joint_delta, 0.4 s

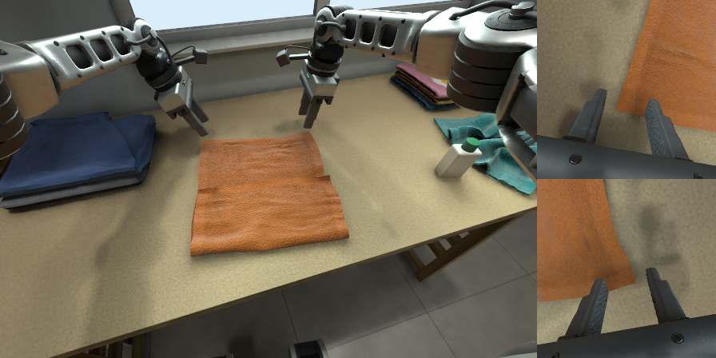R joints 90 17 -108 40 -68 75 -71, 616 -177 63, 2 15 -99, 100 1 2, 43. L joints 88 9 -106 32 -56 71 -73, 620 80 65, 2 -38 -93, -100 0 -2, 43. Torso joints 369. Base. Head -8 50. Camera 116 -11 437, 64 -9 -77, -14 -99 0

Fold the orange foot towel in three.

R499501503501497501501500 L501502499504500498502500 T478 E500500
